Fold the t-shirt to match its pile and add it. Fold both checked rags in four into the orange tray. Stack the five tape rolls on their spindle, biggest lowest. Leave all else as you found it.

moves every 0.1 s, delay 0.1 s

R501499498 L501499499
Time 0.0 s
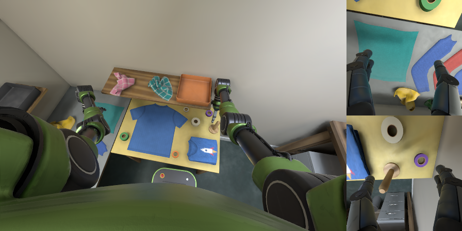C563 R574716369500600500513500599126t500425646i512574647m488574647e566629306 L367716355500600500487500401126t500575645i512426647m488426647e415635303

R501501497501500501500 L501498499501501500500
R502504494502499503500t500501500i500499500m500499500 L502497499501502500500t500499500i500501500m500501500
R502510490504499506500t500503501i500498501m500498501 L503495499502505499500t500497501i500502501m500502501
R503515485506498510500t500507503i500495502m500495502 L505493499503508498500t500493503i500505502m500505502
R503520479508496513500t500503501i500498501m500498501 L507491498504511497500t500497501i500502501m500502501
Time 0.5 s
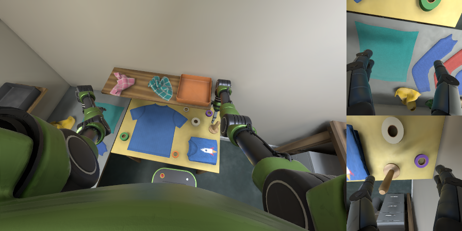C563 R574718368496600502512498599126t500427646i512573647m488573647e567633302 L367715356501600501484501401126t500574646i512427647m488427647e416637302

R503522474510495515500t500508503i500493502m500493502 L509488497505514497500t500491503i500507502m500507502
R500522470512493516500t500498499i500502499m500502499 L512486497505516498500t500501499i500498499m500498499
R498519467514493516500t500505501i500496501m500496501 L514485496505518498500t500494501i500505501m500505501
R495515466515491515500t500497497i500501498m500501498 L516484496505519498500t500503497i500500498m500500498
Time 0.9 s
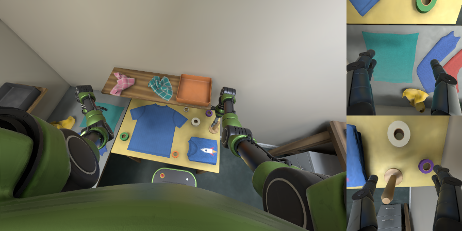C563 R574725360480597512507489599120t500432648i512569648m488569648e569643288 L370712355504600506470507405120t500568648i512431648m488431648e420642296

R492511466516490514500t500500498i500499499m500499499 L518483495505519498500t500500498
R490506466516489513500t500499497i500500498m500500498 L519482494504520498500t500501497i500501498m500501498
R487502465516488512500t500502499i500498499m500498499 L520482493504520499500t500499500i500501500m500501500
R486498465516488510500t500504499i500497499m500497499 L521481492504521499500t500490502i500507502m500507502
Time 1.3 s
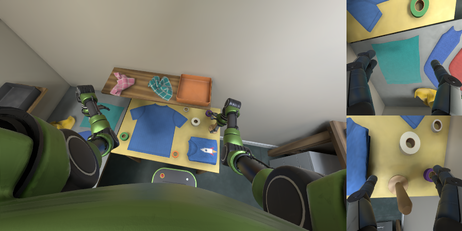C563 R571728350463589525499473596118t500432646i512568647m488568647e567651271 L375706355508599510450513414117t500568645i512433647m488433647e426647290

R485495465517487509500t500503501i500499500m500499500 L523481490503521499500t500496500i500504500m500504500
R484491466517486508500t500510502i500493502m500493502 L525481489503521499500t500497499
R483487467517485507500t500503500i500496500m500496500 L526481488502521500500t500500499i500501499m500501499
R483484468516484506500t500503500 L526481487502521500500t500499499i500503499m500503499
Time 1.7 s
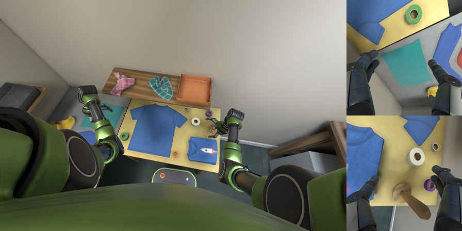C563 R566725336449579534489455588108t500438647i512563647m488563647e564655251 L383700347511599511432516428107t500562646i512438647m488438647e433650278

R483482470516484504500t500501499i500498499m500498499 L526482486502521501500t500494501i500504501m500504501
R484480472515484503500t500502499i500497499m500497499 L526482485501521501500t500497500i500503500m500503500
R485478473515483502500t500505501i500496501m500496501 L527483484501521501500t500494501i500504501m500504501
R486476475515483502500t500513501i500490501m500490501 L527483484500521501500t500489501i500509501m500509501
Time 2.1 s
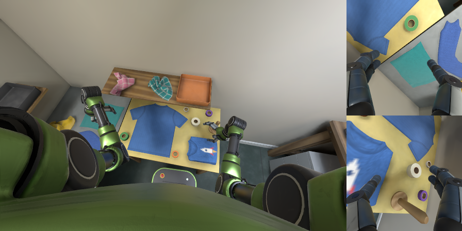C563 R560719326439570537474438574100t500441646i512558647m488558647e559656238 L393693343513599510416516449099t500558646i512442647m488442647e438653270

R487475478515482501500t500502500i500498500m500498500 L527485483500521501500t500499500i500499500m500499500
R488475481515482501500t500506500i500494500m500494500 L527486482500521502500t500494500i500504500m500504500
R489474484514482500500t500498499i500499499m500499499 L526487481499521502500t500502499i500500499m500500499
R492474488514482499500t500502500 L526488481499520502500t500499499
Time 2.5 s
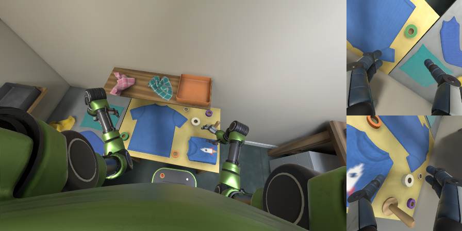C563 R556711320431564535463428559088t500447646i512553647m488553647e556656230 L400689338513599507407515467090t500553646i512445648m488445648e443655263

R494473492514481498500t500511499i500492500m500492500 L526490480498519501500t500500499i500502499m500502499
R495474494513481497500t500500499i500499500m500499500 L526492480498519501500t500498499i500503499m500503499
R496475496512481496500t500508499i500492500m500492500 L525493481498519501500t500498500i500504500m500504500
R497481497509484497500t500496500i500501500m500501500 L520494485498516501500t500495500
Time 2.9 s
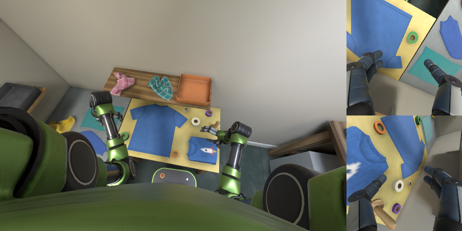C563 R554703317426560530451422539079t500453646i512549647m488549647e555655227 L409686332512599502401512488086t500552645i512448647m488448647e447656255

R498488498 Lt500489500i500507500m500507500
L505498495t500499500i500501500m500501500
Lt500503500
hold
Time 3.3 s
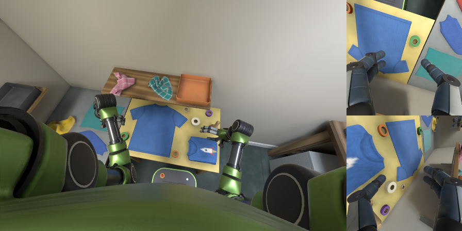C563 R553699317424560525446421528081t500450646i512549647m488549647e555655228 L412685329511599499401511499076t500545645i512453647m488453647e448656252

hold
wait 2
L501499498
R500499498
hold
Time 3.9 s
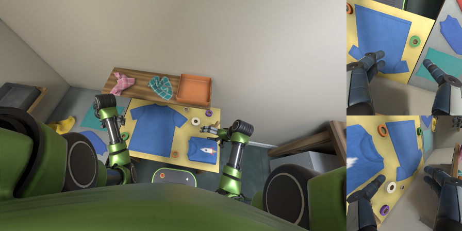C563 R553699317424560525446421528082t500450646i512549647m488549647e555655227 L413685329512599499401512499082t500550645i512451647m488451647e448656252

hold
hold
R498495498503494497500 L507497494500506501500t500499500
R496490497506487495500t500505500i500497500m500497500 L515495490500511501500t500495500i500504500m500504500
R494487496507482493500t500503500 L521493488500516502500t500497500i500503500m500503500
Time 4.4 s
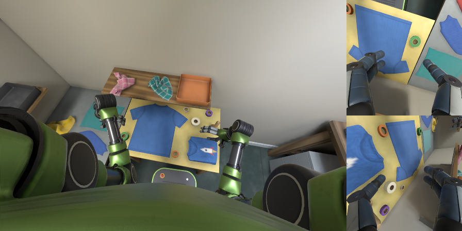C563 R553698317424561524444421525082t500450646i512549647m488549647e555655227 L414685328511599499401511502082t500550645i512451647m488451647e449656250

R493486495507481492500t500505500i500496500m500496500 L523493488500518502500t500494500i500505500m500505500
R492487495506480491500t500513499i500490500m500490500 L523493489500518502500t500487499i500511500m500511500
R492488496506480490500t500501500i500500499m500500499 L522493490500518501500t500498500i500501500m500501500
R491489497506480490500t500507499i500494499m500494499 L522493490500517501500t500493500i500506500m500506500
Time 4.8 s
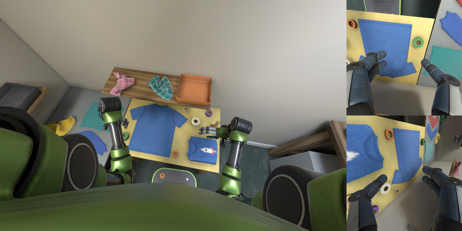C563 R550694315426566512434425506067t500459645i512543647m488543647e556655227 L421683325508600497403509521065t500541645i512458647m488458647e450656243

R491490498505480489500t500498500i500499500m500499500 L521493491500517501500t500503501i500499500m500499500
R491490498505480489500 L521493492500517502500t500501500i500501500m500501500
R491491498505481489500t500500501 L521493492501517502500t500501500i500501500m500501500
R491491499505481488500i500498500m500498500 L522494492501517502500
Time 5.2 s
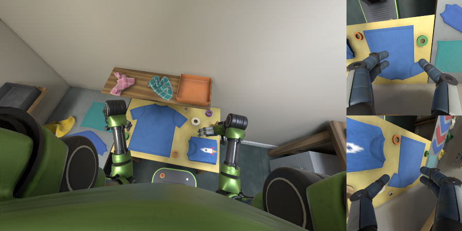C563 R548691314434575501426434486065t500459645i512541647m488541647e557656228 L428681323506600495408507539065t500541646i512459647m488459647e450655238

R490490500504481488500t500502500i500497500m500497500 L522494493501517501500i500501500m500501500
R490489501504481487500t500505499i500496500m500496500 L522494493501517501500t500495500i500504500m500504500
R489488502504482487500t500503500 L521495494501517501500t500497500i500503500m500503500
R488488503505482487500t500504500i500497500m500497500 L521495494501517501500t500493499i500505499m500505499
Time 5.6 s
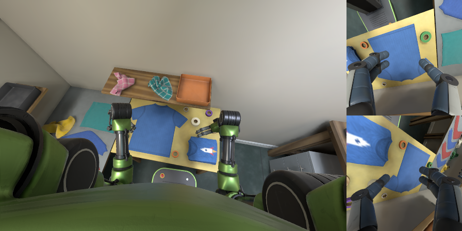C563 R545689315445583492423446467059t500462645i512538647m488538647e558656231 L435679321503600495417505556060t500539646i512461647m488461647e449654233

R487487504505482487500t500509499i500493499m500493499 L522496493501517501500t500498500i500503500m500503500
R486486505505482487500t500502500i500498500m500498500 L523496493502517500500t500495500i500504500m500504500
R485484506506482487500t500506499i500495499m500495499 L523496493502517500500t500499500i500502500m500502500
R483483508506482487500t500497500i500500501m500500501 L523497493502517500500t500496500i500503500m500503500
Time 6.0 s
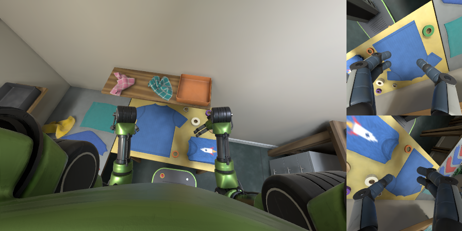C563 R541685316461591487424460449049t500468645i512534646m488534646e559656234 L442678319501600496429503571052t500534645i512465647m488465647e446653228

R481481509507483487500t500499500 L524497493502517500500t500499500i500501500m500501500
R479479509507483486500i500499500m500499500 L525499492501517500500t500496500i500503500m500503500
R476477510507484486500i500499500m500499500 L525499493501517500500t500499500
R473475510508484486500t500504499i500496499m500496499 L526500492501517500500t500496500i500503500m500503500
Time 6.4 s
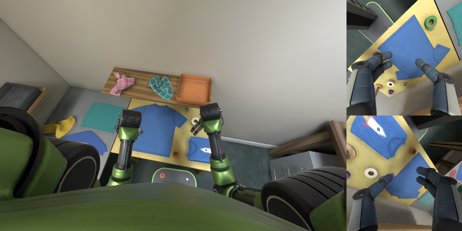C563 R535679319477597488431475432049t500467645i512533647m488533647e558656239 L450677317499600498444501583047t500532645i512468647m488468647e443652225

R471472510509484487500t500503500i500497500m500497500 L526501491501517499500t500499500
R470472508509485488500t500506499i500495499m500495499 L525501491501516499500t500497500i500502500m500502500
R472474507508488490500t500501501i500498500m500498500 L522502491501514499500t500501500
R477479504506491493500t500503500i500497500m500497500 L518501493501511499500
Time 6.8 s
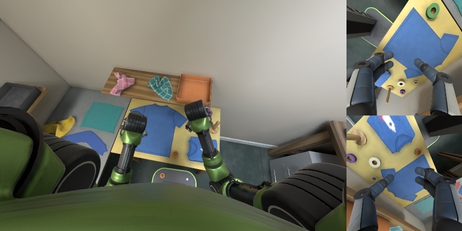C563 R527671323494600495441492419041t500471645i512529646m488529646e554655245 L458677315499600499460500592042t500529645i512470647m488470647e439651222

R483484503505494495500t500499501i500500501m500500501 L513501494501508499500t500501500
R490490501503496497500
Ri500501500m500501500 L504500498
Rt500499500
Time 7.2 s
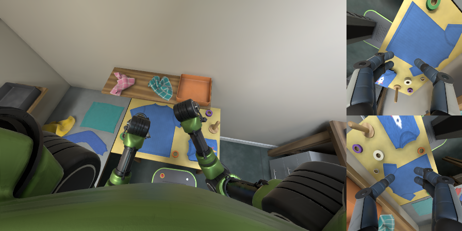C563 R521665324500600500447500415041t500470645i512529647m488529647e552655248 L462678314500600500469500595043t500530645i512470647m488470647e437651222

hold
hold
hold
B500503500
B499512500
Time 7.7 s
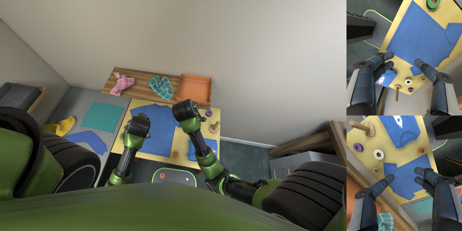C563 R521665324500600500447500415042t500470645i512529646m488529646e551655248 L462678314500600500469500595043t500530645i512470647m488470647e437651222

B499525500
B498538500
L493501499 B498548500
B497555500
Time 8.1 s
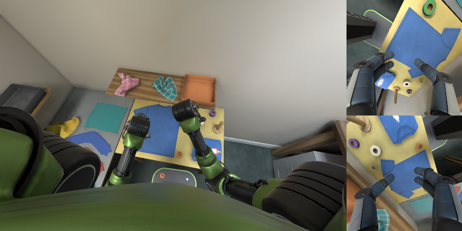C562 R512665329500600500446500416042t500470645i512529646m488529646e540654253 L453677320500600500470500595043t500530645i512470647m488470647e426650228

B497558500
B497557500
B497552500
B497544500
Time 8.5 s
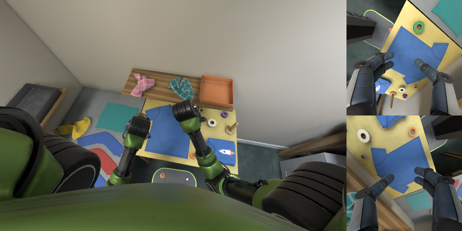C563 R515662326500600500447500415042t500470645i512529646m488529646e546651249 L456674316500600500469500595043t500530645i512470647m488470647e432647224

B498534500
B499522500
hold
hold
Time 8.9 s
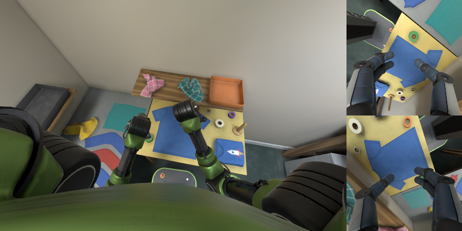C564 R521666327500600500446500416042t500470645i512529646m488529646e551656249 L461679317501600500470500595043t500530645i512470647m488470647e436652226

hold
hold
hold
hold
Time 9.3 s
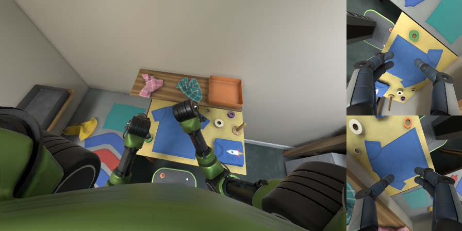C562 R518664329500600500446500416042t500470645i512529646m488529646e546654252 L459676319500600500470500596043t500530645i512470647m488470647e431649228

hold
hold
hold
hold
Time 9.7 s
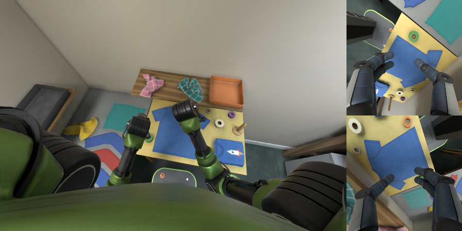C564 R521666327500600500446500416042t500470645i512529646m488529646e550656249 L461679317500600500470500595043t500530645i512470647m488470647e435652225

hold
R500503499e500503500 L500502499e500503500
R500507499e500508500 L500508499e500508500
R499514499e500515500 L500514499e500515500
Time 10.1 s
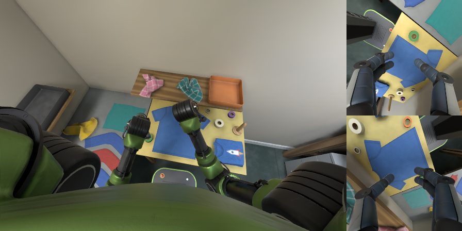C562 R518665329500600500446500416042t500470645i512529646m488529646e547654252 L459677319500600500470500595043t500530645i512470647m488470647e432650228

R500520499e500521500 L500521499e500521500
R500527499e501525499 L500526499e500525499
R501532499e502528497 L500532499e499526498
R501533499e502528497 L501533499e499527498
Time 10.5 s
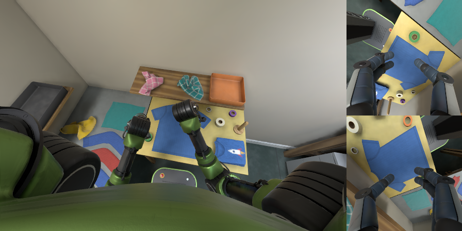C563 R516668331500600500447500415042t500470645i512529646m488529646e547657254 L457680321500600500469500595043t500530645i512470647m488470647e432652229

R501531498e501528498 L501531499e499527499
R500528498e500528499 L500528499e500527499
R500526499e500528500 L500526499e500528500
R500526499e500528501 L500526499e500528500
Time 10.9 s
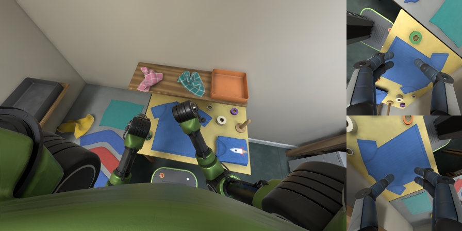C562 R520667330500600500447500415042t500470645i512529646m488529646e550654253 L460679321500600500469500595043t500530645i512470647m488470647e435649228

R500527499e500528500 L500527499e500528500
R500527499e500528500 L500527499e500528500
R500528499e500528500 L500528499e500528500
R501527499e500528501 L501527498e500528500
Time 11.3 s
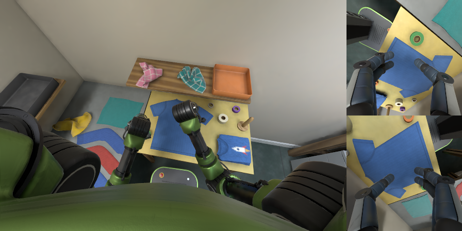C562 R519668327500600500447500415042t500470645i512529646m488529646e550654250 L460680318500600500469500595043t500530645i512470647m488470647e435650225

R501527499e500528500 L501527498e500528500
R501527499e500528500 L501527499e500528500
R500527499e500528500 L500528499e500528500
R500527499e500528500 L500527499e500528500
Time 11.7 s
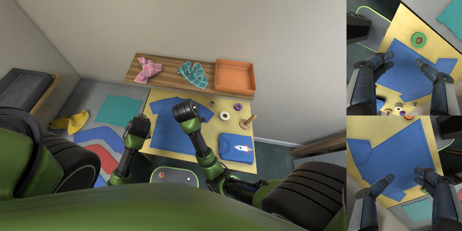C563 R521668327500600500446500416042t500470645i512529646m488529646e551656249 L461680317500600500469500595043t500530645i512470647m488470647e435651225

R500526499e500528501 L500526499e500528500
R500526499e500528500 L500526499e500528500
R500527499e500528500 L500527499e500528500
R500528499e500528500 L500527499e500528500
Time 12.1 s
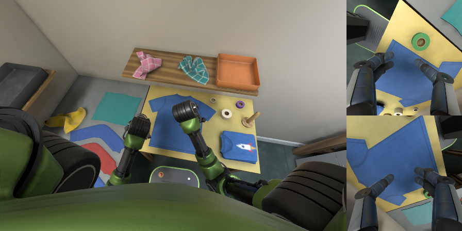C562 R521670327500600500446500416042t500470645i512529646m488529646e552657249 L462682317500600500470500595043t500530645i512470647m488470647e436652225

R500527499e500528500 L500527499e500528501
R501524499e499528502 L501524499e501529502
R501518499e498525503 L501519499e501527503
R501512499e498518503 L501512499e501519502
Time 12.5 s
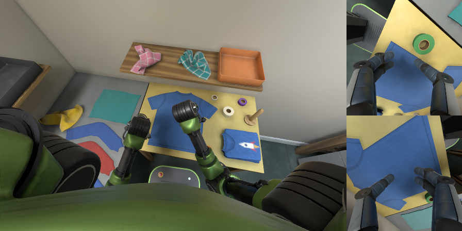C563 R519669326500600500446500416042t500470645i512529646m488529646e549658249 L459681316500600500469500595043t500530645i512470647m488470647e434653224

hold
R500502499
L500500499
hold
hold
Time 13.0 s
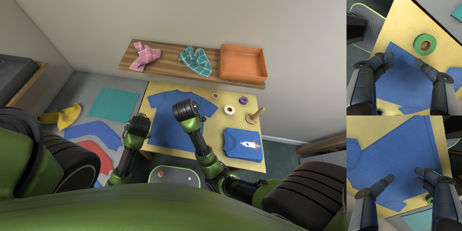C563 R519662328500600500446500416042t500470645i512529646m488529646e548652251 L459674318500600500470500595043t500530645i512470647m488470647e433648227

R497502501500499500500 L500501499
R493504504501498500500 L501501499500501500500
R487506508501496500500 L501502498
R482509512502494500500 L502503498500502500500
R476512516502492499500 L502504497500502500500
